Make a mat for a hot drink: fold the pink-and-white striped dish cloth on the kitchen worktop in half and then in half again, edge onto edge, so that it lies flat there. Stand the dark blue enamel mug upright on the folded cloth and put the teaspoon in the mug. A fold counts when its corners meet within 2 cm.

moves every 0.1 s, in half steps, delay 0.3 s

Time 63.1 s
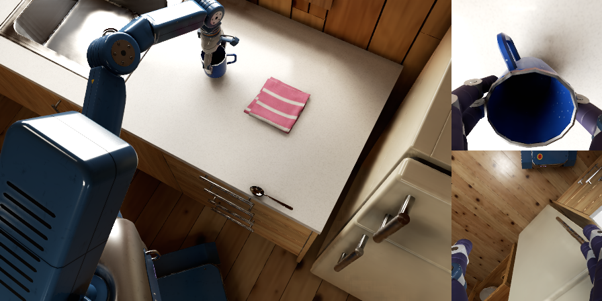C568 R547747241500600500473500596126t500425646i512574647m488574647e465671219 L470809450500600499466499406069t500547645i512460646m488461646e413720395

hold
L517492472
L549490451
L565490442
L569490442
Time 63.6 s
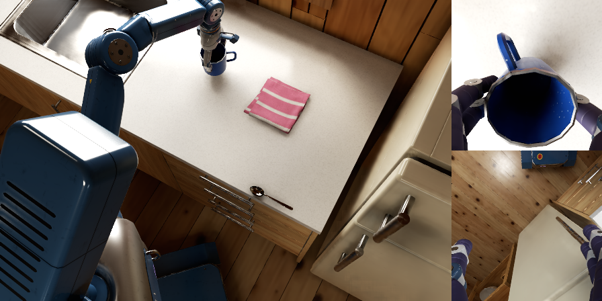C568 R547747241500600500473500596126t500425646i512574647m488574647e465671219 L471808449500600499466499406069t500547645i512460646m488461646e414719394

L569492442
L566492444
L564492445
L566490447
L569490445
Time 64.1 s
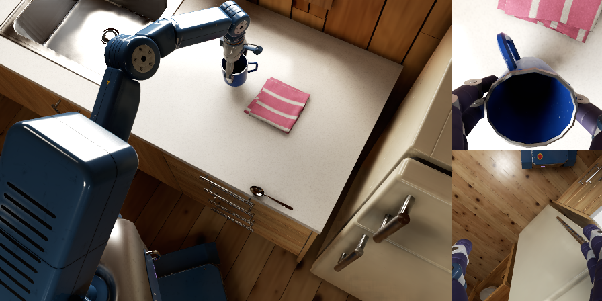C568 R547747241500600500473500596126t500425646i512574647m488574647e465671219 L493807434499600499466499406069t500547645i512460646m488461646e432713387

L569492445
L567492446502498499500
L561494450
L542506462
L519522478
